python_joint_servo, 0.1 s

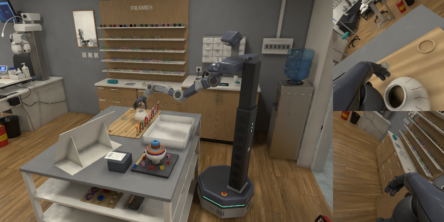R joints 78 76 -71 131 54 -85 50, 430 -272 1131, 15 -2 -99, 98 -10 15, 54, tips 15 12 125, 24 81 125, 6 81 126, -10 41 66, -21 39 60. L joints 22 63 -33 33 9 -60 35, 720 388 944, 0 0 -100, -82 -57 0, 82, tips 15 2 125, 23 -96 126, 6 -96 126, -10 -40 66, -21 -39 59. Torso joints 659. Base. Camera -698 1683 1688, 60 -70 -38, -76 -64 -2
right.servo_j([1.358, 1.322, -1.236, 2.279, 0.945, -1.488, 0.870])
right.gripper.move(0.054)
right.move_thumb(0.015, 0.012, 0.125)
right.move_index(0.024, 0.081, 0.125)
right.move_middle(0.006, 0.081, 0.126)
right.move_ring(-0.010, 0.041, 0.066)
right.move_little(-0.021, 0.039, 0.060)
left.servo_j([0.391, 1.099, -0.582, 0.577, 0.157, -1.041, 0.619])
left.gripper.move(0.082)
left.move_thumb(0.015, 0.002, 0.125)
left.move_index(0.023, -0.096, 0.126)
left.move_middle(0.006, -0.096, 0.126)
left.move_ring(-0.010, -0.040, 0.066)
left.move_little(-0.021, -0.039, 0.059)
torso.move(0.659)
base.move(0.000, 0.000, 0.000)

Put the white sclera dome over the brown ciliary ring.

right.servo_j([1.357, 1.322, -1.236, 2.278, 0.945, -1.488, 0.870])
right.move_index(0.024, 0.080, 0.125)
right.move_middle(0.006, 0.082, 0.126)
left.servo_j([0.392, 1.090, -0.582, 0.572, 0.154, -1.027, 0.621])
left.move_middle(0.006, -0.095, 0.125)
left.move_ring(-0.010, -0.040, 0.065)
